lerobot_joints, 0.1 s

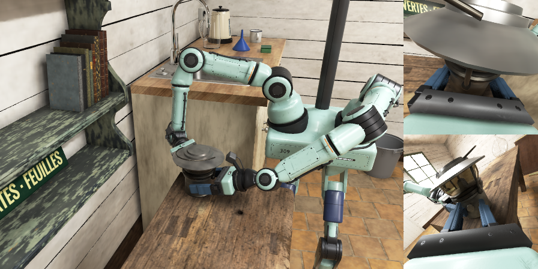R joints 85 49 18 107 -112 -81 -152, 248 -407 800, 84 54 0, 50 -79 -35, 38. L joints -15 82 28 76 68 27 32, 306 -366 785, -12 -96 -26, -99 12 0, 87. Torso joints 292. Camera 1204 -116 1401, -87 -24 -44, -27 96 1
{"right_j1.pos": 84.5, "right_j2.pos": 49.0, "right_j3.pos": 18.3, "right_j4.pos": 106.7, "right_j5.pos": -112.0, "right_j6.pos": -80.9, "right_j7.pos": -152.0, "right_grip.pos": 41, "left_j1.pos": -15.4, "left_j2.pos": 82.2, "left_j3.pos": 28.4, "left_j4.pos": 75.9, "left_j5.pos": 68.1, "left_j6.pos": 26.6, "left_j7.pos": 31.6, "left_grip.pos": 93, "t1.pos": 291.8}

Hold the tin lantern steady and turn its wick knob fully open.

{"right_j1.pos": 85.5, "right_j2.pos": 49.0, "right_j3.pos": 17.7, "right_j4.pos": 106.2, "right_j5.pos": -113.1, "right_j6.pos": -82.1, "right_j7.pos": -151.6, "right_grip.pos": 45, "left_j1.pos": -15.1, "left_j2.pos": 82.1, "left_j3.pos": 28.4, "left_j4.pos": 76.3, "left_j5.pos": 68.1, "left_j6.pos": 26.6, "left_j7.pos": 31.5, "left_grip.pos": 100, "t1.pos": 291.8}
